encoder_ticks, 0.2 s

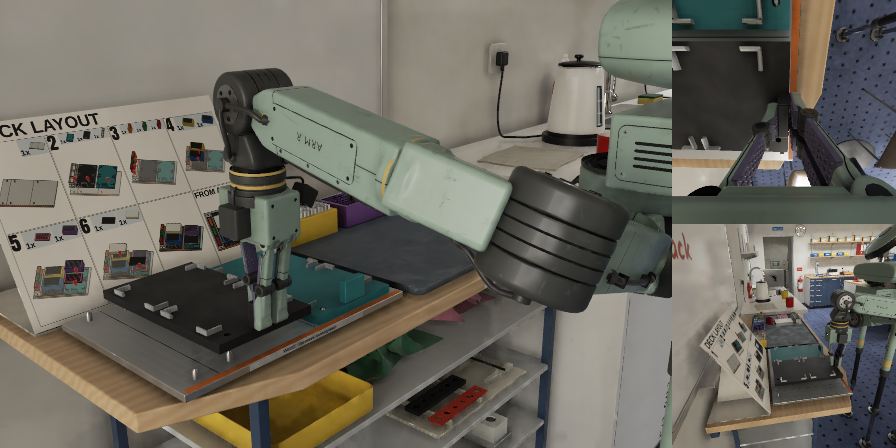R joints -105 106 73 107 69 100 84, 525 335 66, 2 0 -100, -100 -1 -2, 12. Torso joints 581. Base. Camera -72 829 403, 66 -69 -29, -73 -69 -2
848,3256,2875,3263,2833,3184,3001,12,581,0,0,2048

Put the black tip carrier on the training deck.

840,3247,2874,3280,2842,3169,2995,7,581,0,0,2048
